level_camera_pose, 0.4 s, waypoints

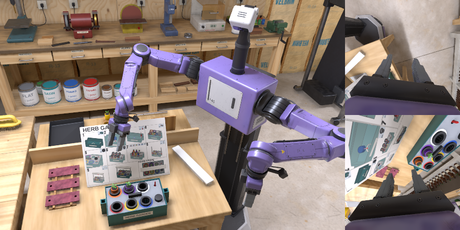R -228 910 1003, -22 93 -31, 80 0 -60, 48. L 308 839 677, 0 100 0, -27 0 -96, 54. Base. Camera 1152, 2 59 81, 100 -4 0
R443727501478593469580500440048 L577710419500600500473500404054 B500500500

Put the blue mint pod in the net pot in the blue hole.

R442713526496593463599500489048
